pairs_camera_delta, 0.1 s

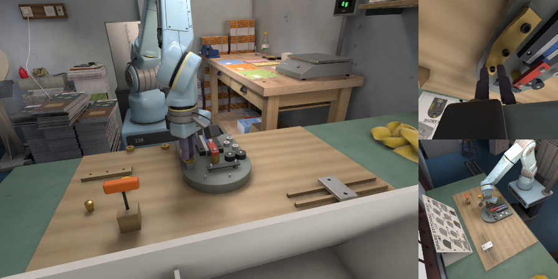R -53 33 556, 4 89 45, 56 -39 73, 15. Camera 349, -4 -90 -44

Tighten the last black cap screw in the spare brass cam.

position x=+4 y=+0 z=+0 rotation rx=-1.1 ry=-25.5 rz=-12.6
